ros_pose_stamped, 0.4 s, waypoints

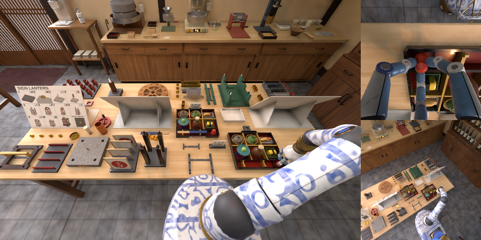R 326 -440 53, -1 0 -100, 52 85 -1, 21, tips 0 -18 146, 17 9 146, -16 9 146. Base. Camera 16 149 826, 63 -2 -77, -3 -100 0
pose: {position: {x: 0.3264, y: -0.4402, z: 0.0533}, orientation: {x: -0.271, y: -0.963, z: 0.003, w: 0.002}}
gripper: {position: 0.0211}
thumb: {thumb_x: 0.0000, thumb_y: -0.0184, thumb_z: 0.1458}
index: {index_x: 0.0168, index_y: 0.0092, index_z: 0.1462}
middle: {middle_x: -0.0158, middle_y: 0.0089, middle_z: 0.1458}
base: {forward: 0.0000, left: 0.0000, turn_left: 0.000}

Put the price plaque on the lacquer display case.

pose: {position: {x: 0.3261, y: -0.4396, z: 0.0916}, orientation: {x: -0.271, y: -0.963, z: 0.003, w: 0.002}}
gripper: {position: 0.0293}
thumb: {thumb_x: 0.0000, thumb_y: -0.0228, thumb_z: 0.1463}
index: {index_x: 0.0198, index_y: 0.0112, index_z: 0.1462}
middle: {middle_x: -0.0201, middle_y: 0.0116, middle_z: 0.1464}
base: {forward: 0.0002, left: 0.0000, turn_left: 0.000}
